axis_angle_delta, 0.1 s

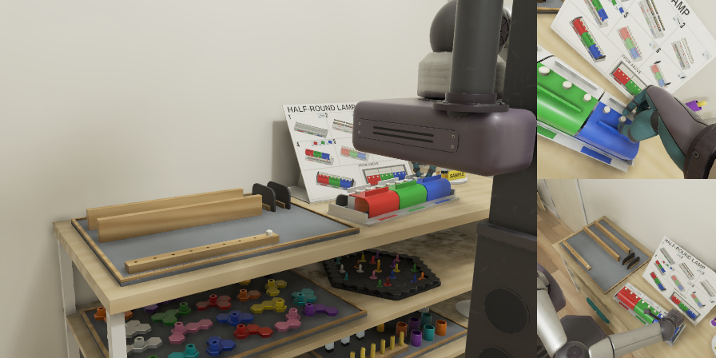R 470 -436 77, 4 1 -100, 99 11 4, 7, tips 15 31 124, 16 63 126, 7 44 71, -10 41 61, -22 39 56. Base. Camera -440 708 369, 81 -54 -22, -55 -83 1

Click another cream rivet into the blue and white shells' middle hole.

gripper: 0.7; thumb: 0.0 0.0 0.0; index: 0.0 -0.1 0.0; middle: 0.0 0.0 0.2; ring: 0.0 -0.2 0.3; little: 0.1 0.0 0.2
base: 0.0 0.0 0.0
